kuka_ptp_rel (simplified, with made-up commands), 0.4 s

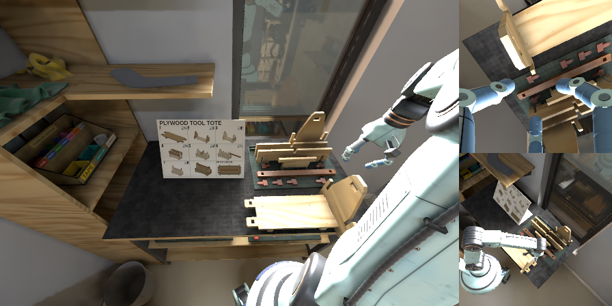R joints 62 6 105 11 67 -82, 227 -355 298, 7 4 -100, 96 27 8, 59, tips 0 -38 146, 33 19 147, -32 19 146. Torso joints 302. Base. Camera 45 181 696, 65 -25 -72, -37 -93 0

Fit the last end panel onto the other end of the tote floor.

PTP_REL {A1 -2.30, A2 2.07, A3 -3.48, A4 -0.36, A5 0.28, A6 19.11}
GRIP(59.3)
